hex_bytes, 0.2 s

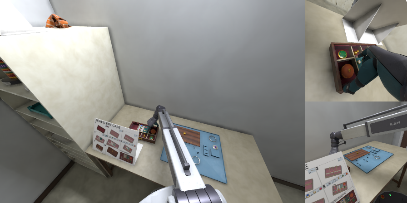R 1 859 632, 10 99 5, -89 11 -45, 65, tips 15 -10 122, 15 103 118, 6 37 87, -8 31 78, -18 32 70. Base. Camera 934, 0 63 78, 100 0 0

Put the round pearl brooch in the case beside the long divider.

8487B98088008008005517FF8348008017E080B800800800800800800800800800800800800
